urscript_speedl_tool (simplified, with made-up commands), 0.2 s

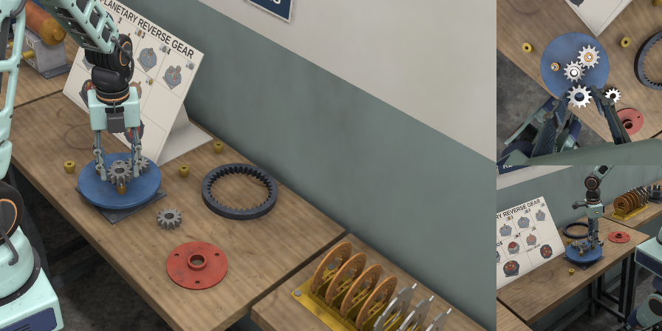R -215 820 958, 0 100 0, 97 0 24, 52. Base. Camera 934, 5 64 77, 100 -7 0

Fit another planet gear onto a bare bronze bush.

speedl(in_tool([0.002, 0.004, 0.014, 0.00, 0.00, 0.00]), a=5)
rq_move(176)
set_base([0.000, 0.000, 0.00])
